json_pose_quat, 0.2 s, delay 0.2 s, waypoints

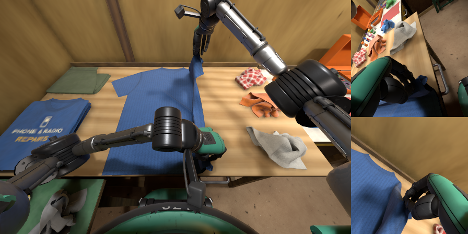R 714 -99 1012, 0 0 -100, 100 -1 0, 0, tips 16 50 120, 22 56 125, 5 55 124, -12 51 122, -27 53 110. L 253 -94 911, 0 -2 -100, -26 97 -2, 0, tips 18 -46 121, 23 -60 126, 4 -58 125, -13 -54 122, -27 -55 109. Base. Head 0 46. Camera 136 0 1281, 60 0 -80, 0 -100 0
{"right": {"position": [0.714, -0.099, 1.012], "rotation": [0.001, 0.710, 0.704, 0.000], "gripper": 0.000, "thumb": [0.016, 0.050, 0.120], "index": [0.022, 0.056, 0.125], "middle": [0.005, 0.055, 0.124], "ring": [-0.012, 0.051, 0.122], "little": [-0.027, 0.053, 0.110]}, "left": {"position": [0.253, -0.094, 0.911], "rotation": [0.000, -0.130, 0.991, -0.008], "gripper": 0.000, "thumb": [0.018, -0.046, 0.121], "index": [0.023, -0.060, 0.126], "middle": [0.004, -0.058, 0.125], "ring": [-0.013, -0.054, 0.122], "little": [-0.027, -0.055, 0.109]}, "base": [0.000, 0.000, 0.000], "head": [0.001, 0.801]}

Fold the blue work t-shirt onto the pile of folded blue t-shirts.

{"right": {"position": [0.713, -0.083, 1.002], "rotation": [0.002, 0.712, 0.702, -0.001], "thumb": [0.019, 0.069, 0.108], "index": [0.020, 0.039, 0.117], "middle": [0.005, 0.047, 0.120]}, "left": {"position": [0.252, -0.088, 0.907], "rotation": [-0.006, -0.124, 0.992, -0.019], "thumb": [0.019, -0.069, 0.108], "index": [0.020, -0.040, 0.117], "middle": [0.005, -0.049, 0.121], "ring": [-0.013, -0.053, 0.122]}, "head": [0.002, 0.800]}
